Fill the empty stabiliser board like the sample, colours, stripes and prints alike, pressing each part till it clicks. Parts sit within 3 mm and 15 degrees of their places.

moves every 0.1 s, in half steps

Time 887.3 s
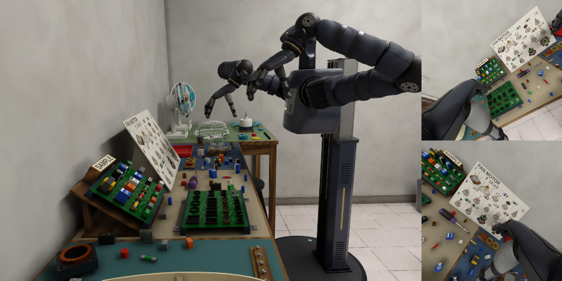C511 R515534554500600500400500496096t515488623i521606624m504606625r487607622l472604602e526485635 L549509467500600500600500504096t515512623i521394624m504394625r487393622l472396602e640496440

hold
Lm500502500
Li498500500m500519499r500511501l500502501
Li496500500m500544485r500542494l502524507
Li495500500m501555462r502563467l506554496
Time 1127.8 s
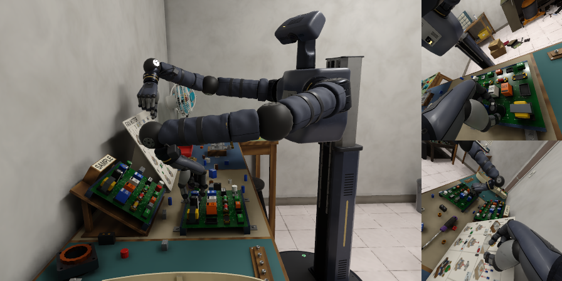C511 R446529534500600500498500400008t515531624i515563626m507544574r490540566l479539559e503503604 L490579440499600500411499454014t515474625i515435626m507455563r490457556l478459551e542522419

Lt500504500i500496500
Lt500503500i500495500m500502503r500502503l500501501
Lt500501500m500500506r500503504l501502506
Li500499500m500500506r500502507
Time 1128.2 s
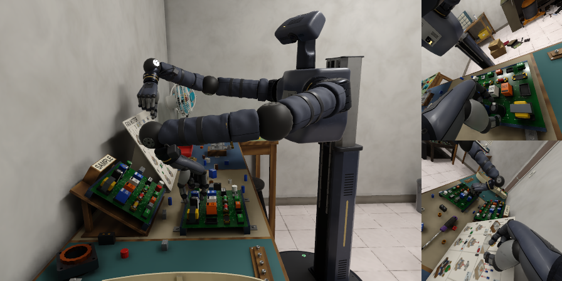C511 R446529534500600500498500400008t515531624i515563626m507544574r490540566l479539559e503503604 L490579440499600500411499454019t515477625i515430626m507456567r490460560l478460555e542522419

Lm499500506l500501502
L500496500t500499500m499501505r500500504l500500502
L500484500e496482499
L500472500m500500502r500500502e501472496
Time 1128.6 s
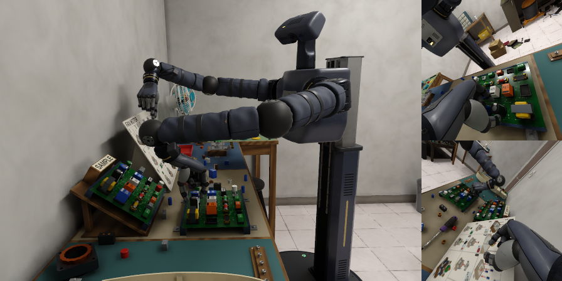C511 R446530534500600500498500400008t515531624i515563626m507544574r490540566l479539559e503503604 L490578440499600500411499454018t515476625i515430626m506457573r490460565l478461557e541520419

L500474500m500500502l501500502e503480497
L502484501r500500501
L500492500
hold
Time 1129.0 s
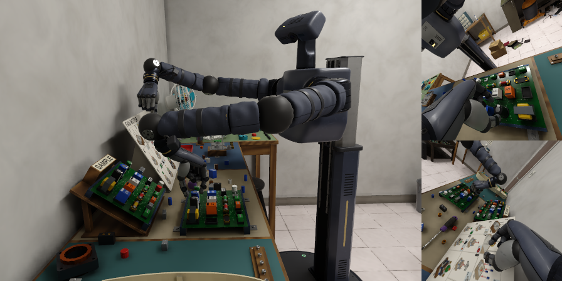C511 R446529534500600500498500400008t515531624i515563626m507544574r490540566l479539559e503503604 L490573440499600500411499454018t515476625i515430626m506457574r490460566l479461559e542517419

hold
Lt500495500i500506500
L502502501t500494500i500507500
Lt500494500i500508500
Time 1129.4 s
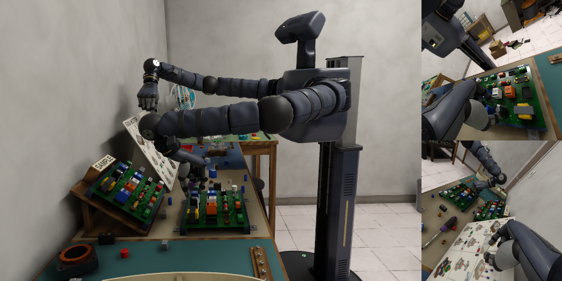C511 R446529534500600500498500400008t515531624i515563626m507544574r490540566l479539559e503503604 L490574440499600500411499454010t515471625i515436626m506457574r490460566l479461559e542517419

Lt500495500i500508500
Lt500495500i501508500
Lt500495500i501508500
Lt500495500i501508499
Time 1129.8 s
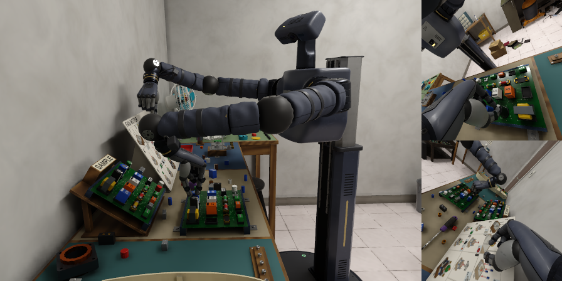C511 R446529534500600500498500400008t515531624i515563626m507544574r490540566l479539559e503503604 L490574440499600500411499454000t515465625i516444627m506457574r490460566l479461559e542517419

Lt500494500
Lt500494500
L500500500t500494500
Lt500496499i501504499m500500499
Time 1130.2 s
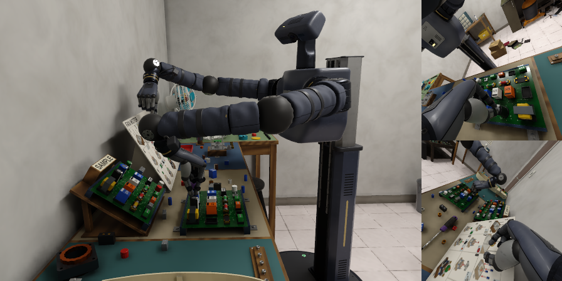C511 R446529534500600500498500400008t515531624i515563626m507544574r490540566l479539559e503503604 L490574440499600500411499454000t515460625i516448626m506457574r490460566l479461559e542517419

L500502500t500495498i501506498m500500497r500500498l500500498
Lr500500497
L500502500m500500497r500500497l500500497
Lt501495498m500500497r500500497
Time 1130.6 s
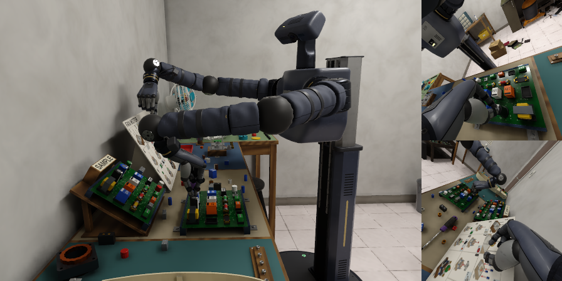C511 R446529534500600500498500400008t515531624i515563626m507544574r490540566l479539559e503503604 L490574440499600500411499454000t515460625i517449625m506456571r490460563l479461557e542518419

L499502502r500499498l500499498
L499502502m500500498r500499498
L500506500
L500512500i501504499
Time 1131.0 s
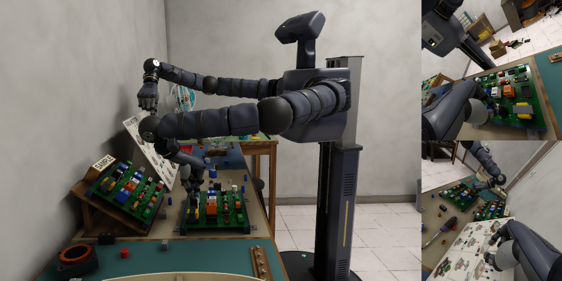C511 R446529534500600500498500400008t515531624i515563626m507544574r490540566l479539559e503503604 L490575440499600500411499454000t515460624i517449625m506456569r490459561l478460555e541518419

L501526498
L499540496t500492498i501507498m500500499r500499499l501500499
L499542496t500492498i501507498m500499498r500499498l501500498
Lm500500497r500499498l500499498
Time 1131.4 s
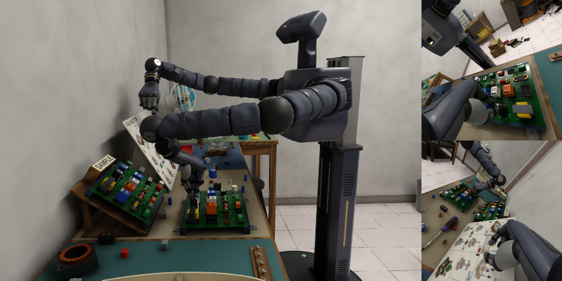C511 R447529535500600500498500400008t515531624i515563626m507544574r490540566l479539559e503503604 L490576440498600499411498454000t515460624i517450625m506456568r490458560l479460554e541519419

Lm500499497r500499498
Lt500494498i501505498m500500499r500500499
L501538496t500495499m500500501r500501500l501501501
L502516499t500498499i500502499m500501503r500500502l501501502
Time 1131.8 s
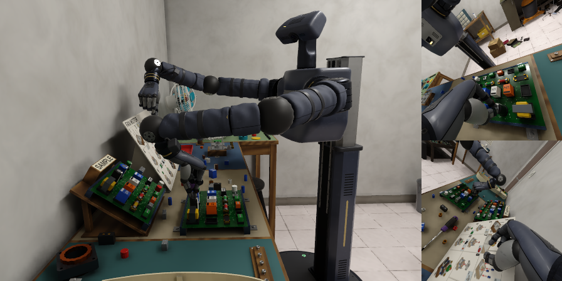C511 R447529535500600500498500400008t515531624i515563626m507544574r490540566l479539559e503503604 L490576440498600499411497454000t515460624i517450625m506456566r490458559l479459553e541519419

L503494503t500503500i499495500m500500506r500501505l501502503
L500486521501494496500t500506500i498489501m500501507r500501503l501502503
L502482544501488498500t500499500i499495501m500500506r500500502l500502503e495488503
L504486572500482500500t500506500i499490499r500500502l500500502
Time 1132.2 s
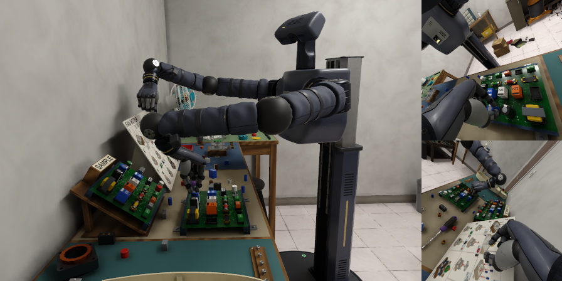C511 R446530534500600500498500400008t515531624i515563626m507544574r490540566l479539559e503503604 L490574445500600499413499450000t515464624i516444626m506457573r490459562l479462557e541518419

L503492590500478500500t500514500i499485499l500500502
L501496600502476501500t500520500i499479500r500500502
L500500602502474501500i499484500r500500502l500500501e487506515
L502500602502472501500l500499501e485500516
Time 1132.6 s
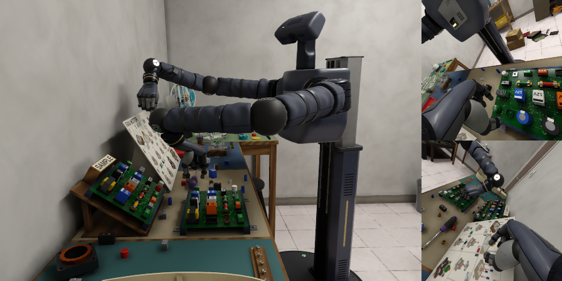C511 R446529534500600500498500400008t515531624i515563626m507544574r490540566l479539559e503503604 L490572467499600499424499435026t515481625i515425626m506456574r490459565l479462559e539519422

L501500604502474501500r500501501
L501500604502474501500
L502500602500474500500
L500500602500474500500e479504531
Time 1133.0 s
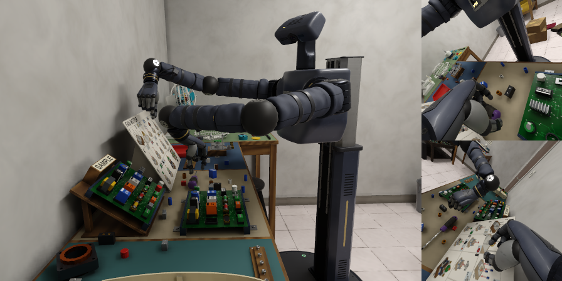C511 R446529534500600500498500400008t515531624i515563626m507544574r490540566l479539559e503503604 L490572493500600499441499420030t515484624i515422625m506456574r490460566l479461560e535520427

L499500604502474501500e478498533
L502500602502474501500e477496535
L502500602502472501500
L502500602502472501500
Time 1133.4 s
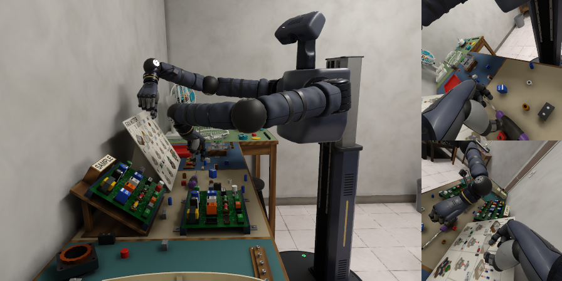C511 R446529534500600500498500400008t515531624i515563626m507544574r490540566l479539559e503503604 L490572516500600500459500409030t515484624i515422625m506456574r490460566l479461560e529520436

L502504602499474502500
L500508602499474502500e473494557
L500512602502474501500e478496556
L501520600502474501500e478498562
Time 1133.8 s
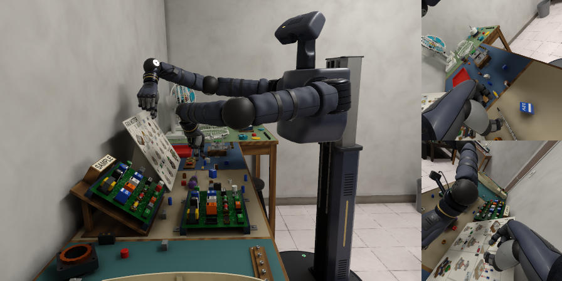C511 R446529534500600500498500400008t515531624i515563626m507544574r490540566l479539559e503503604 L490574539500600500478500403030t515484624i515422625m506456574r490460566l479461560e523519448

L502530594499474502500
L501540577499476502500
L500548558502480501500
L499546531502486501500
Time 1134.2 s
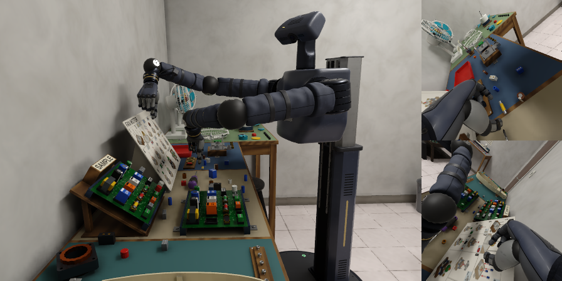C511 R446529534500600500498500400008t515531624i515563626m507544574r490540566l479539559e503503604 L490584555501600499494500400030t515484624i515422625m506456574r490460566l479461560e520522460

L501536513499490502500
L499522502499494502500
hold
hold
hold
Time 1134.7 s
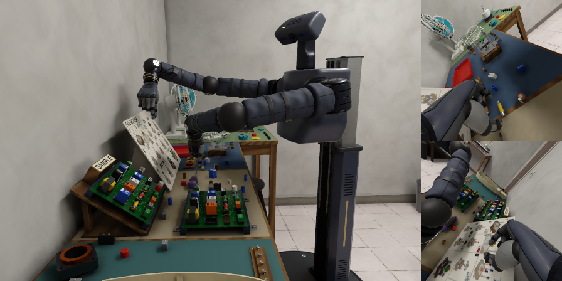C511 R446529534500600500498500400008t515531624i515563626m507544574r490540566l479539559e503503604 L490587556500600499498499400030t515484624i515422625m506456574r490460566l479461560e520524462

L507512498
L513524498502500501500
L511522497
L505512497
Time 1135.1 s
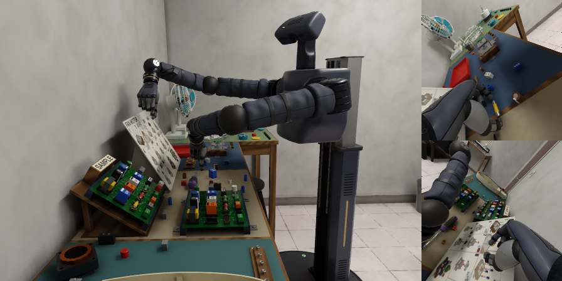C511 R446529534500600500498500400008t515531624i515563626m507544574r490540566l479539559e503503604 L492591555500600500498500400030t515484624i515422625m506456574r490460566l479461560e521526461

L500504500
hold
L500502500t500494500i500505500
hold
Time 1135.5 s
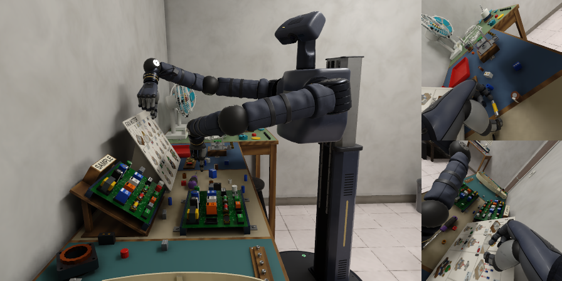C511 R446529534500600500498500400008t515531624i515563626m507544574r490540566l479539559e503503604 L492591555500600500498500400027t515483625i515424625m506456574r490460566l479461560e521526461

Li500505500
Lt500495500i500505500
Lt500495500i500505500
Lt500495500i500505500
Lt500498499i500502499
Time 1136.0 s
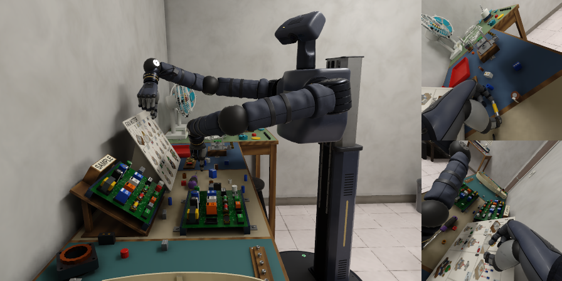C511 R446529534500600500498500400008t515531624i515563626m507544574r490540566l479539559e503503604 L492591555500600500498500400022t515479625i515429626m506456574r490460566l479461560e521526461

Lt500493499i501506499m500500498r500500499l500500499
Lt500492498i501507498m500500497r500500497l500500497
Li501507499m500500497l501500497
Lm500500497r500500497
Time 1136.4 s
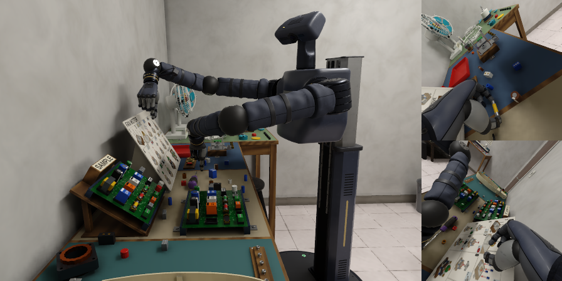C511 R446529534500600500498500400008t515531624i515563626m507544574r490540566l479539559e503503604 L492591555500600500498500400021t515479624i515430625m506456571r491460563l479461557e521526461

Lm500500497r500500497l501499498
Lt501492499m500500497l500500498
Lm500500497r500500497l500500498
Lm500500497l500500498
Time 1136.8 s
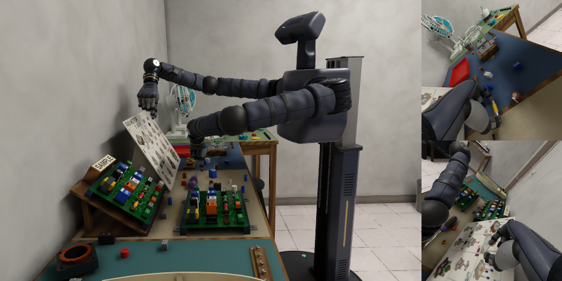C511 R446529534500600500498500400008t515531624i515563626m507544574r490540566l479539559e503503604 L492591555500600500498500400021t515479624i515430625m506456567r491460560l479460554e521526461

L501492498e498488499
L501474496m500499498r499499499l500499498
L503452482
L508440459
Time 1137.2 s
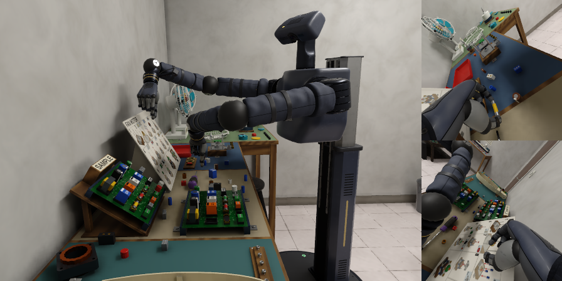C511 R446530534500600500498500400008t515531624i515563626m507544574r490540566l479539559e503503604 L493584552499600500498500400021t515478624i515429625m506455565r490459559l479459552e521522458

L509440434r500499499
L512452416e523470421
L515468402e530474415
L516478399
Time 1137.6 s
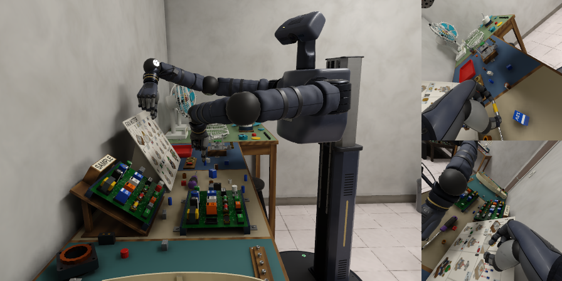C511 R446530534500600500498500400008t515531624i515563626m507544574r490540566l479539559e503503604 L496575533499600500498500400021t515478624i515429625m506455565r490459558l479459552e526516441

L515488396
L515494396
L515498396e557500423
L515500396e560498430
